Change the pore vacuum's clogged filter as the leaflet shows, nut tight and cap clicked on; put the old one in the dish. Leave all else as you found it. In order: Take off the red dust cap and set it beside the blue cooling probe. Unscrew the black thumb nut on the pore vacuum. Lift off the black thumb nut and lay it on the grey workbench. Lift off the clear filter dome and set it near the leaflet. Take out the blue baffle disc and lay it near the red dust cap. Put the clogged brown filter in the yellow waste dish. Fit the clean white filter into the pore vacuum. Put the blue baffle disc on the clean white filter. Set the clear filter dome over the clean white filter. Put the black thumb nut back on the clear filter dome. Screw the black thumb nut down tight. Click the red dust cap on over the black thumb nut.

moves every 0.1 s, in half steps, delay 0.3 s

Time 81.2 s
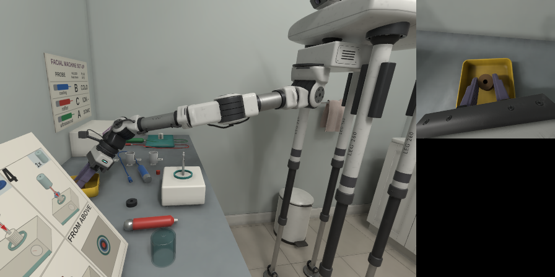C515 R397586398445574461442500581031e516520412

hold
R500500500500500500519
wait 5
R500492500
R500474500
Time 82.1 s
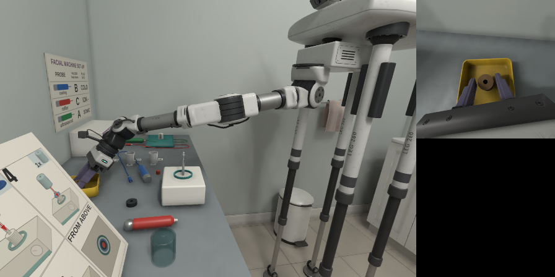C515 R397586398445574461442500581050e516520412

R501452504
R504432517500504500500
R505430540500508500500
R511456573500514500500
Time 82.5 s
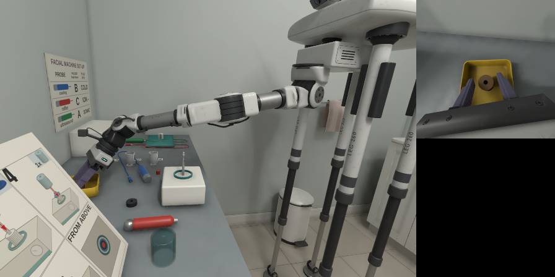C515 R397582399445574461442500581050e517517410

R514484599500520500500
R515494608500524500500
R515496608500524500500
R515496608500522500500
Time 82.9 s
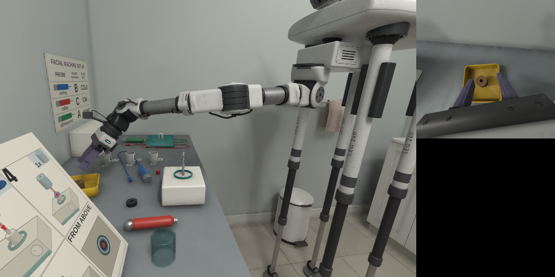C515 R399571411442574465449500586050e519510406

R516496610501522502500
R516496610501522502500
R515496608500522500500
R516496610500524500500
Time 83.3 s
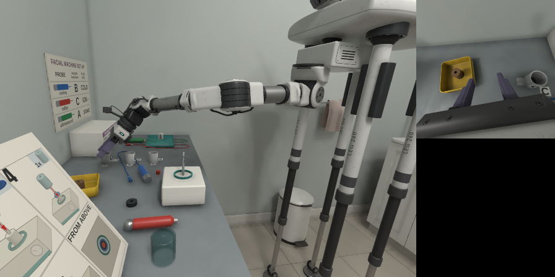C515 R402570434437573476464500593050e518509407

R518496609500524500500e487494523
R518496609500522500500e486490529
R518498609500522500500e485496532
R516496610501524502500e483496536
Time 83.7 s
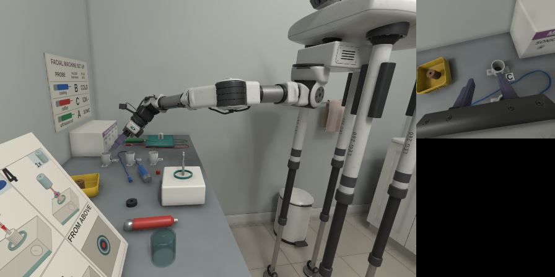C515 R406569458433573487481500598050e515508412

R519500610500522500500
R518496609500522500500
R518496609501522502500
R518496609501522502500
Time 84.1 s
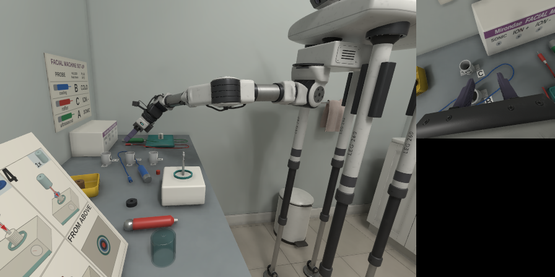C515 R410568482431573499498500600050e512507420

R518496609500524500500
R518496609500524500500
R518496609501522502500
R519496610501522502500
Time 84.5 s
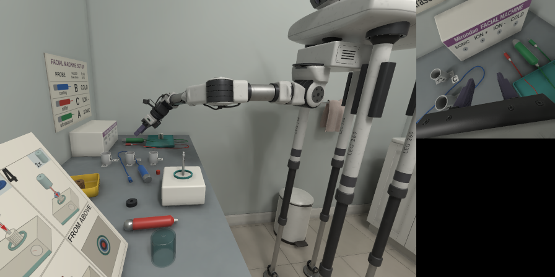C515 R415567507432572511515500599050e508508431

R520496607500522500500e491500564
R520496607500524500500e493494565
R521496609501524502500
R521496609503522501500
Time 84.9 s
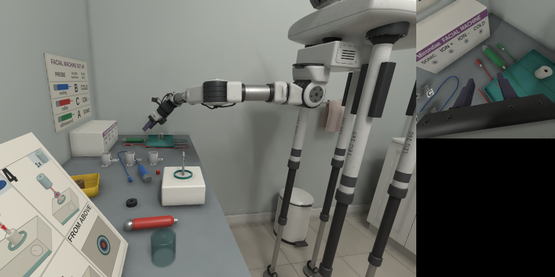C515 R419566531434572522532500595050e506509444

R519498606503522501500
R517508597501520502500
R516518576500516500500
R509526545500510500500
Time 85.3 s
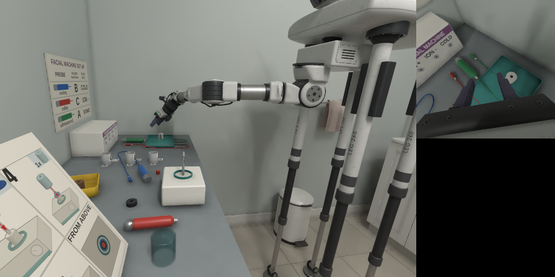C515 R423565555439572534548499588050e505510460

R502528518
hold
hold
hold
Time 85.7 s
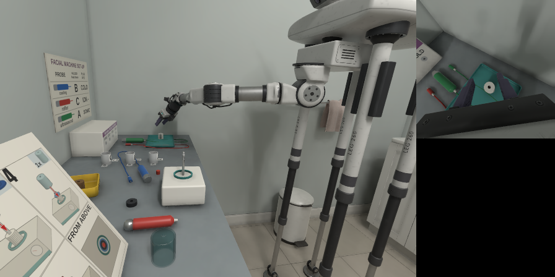C515 R426570569442571540556500583050e507514469

hold
hold
hold
hold
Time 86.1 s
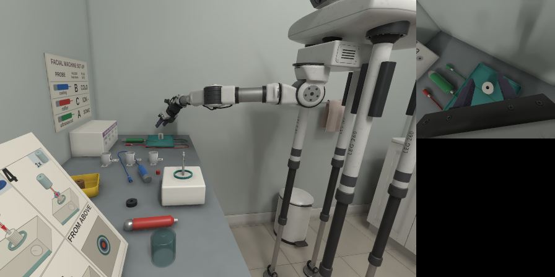C515 R426571569442571540556500583050e507514469

R501516497
R501532494
R501546494
R501552494
R502546496
R502536499501500502500
